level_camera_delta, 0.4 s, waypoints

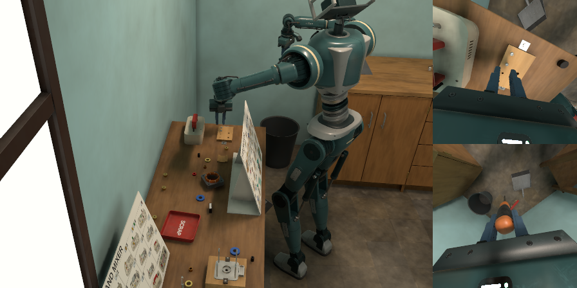R 404 1046 2403, 1 100 1, -58 1 -82, 30. L 42 1205 1957, 1 100 0, 100 -1 8, 21. Base. Camera 1275, 1 56 83, 100 -2 0

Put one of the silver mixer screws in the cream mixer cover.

R500500500500500500470 L506543501501498500500 B500500500
